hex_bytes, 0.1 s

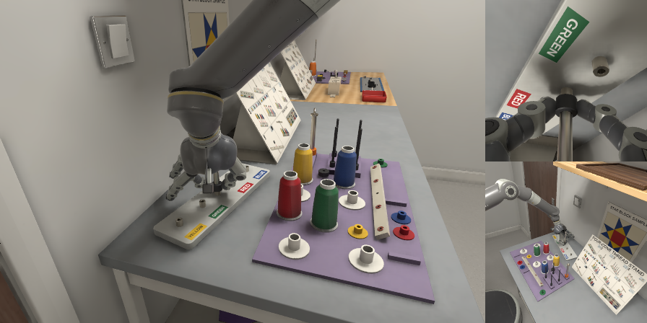R -77 353 609, 1 87 49, -100 0 2, 19, tips 0 -22 175, 30 107 170, 0 20 177, -30 107 171. Base. Camera 404, -2 44 90, 100 4 0

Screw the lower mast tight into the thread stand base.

8008047FF8677EC8D0F938008008008007CB817800800800800800800800800800
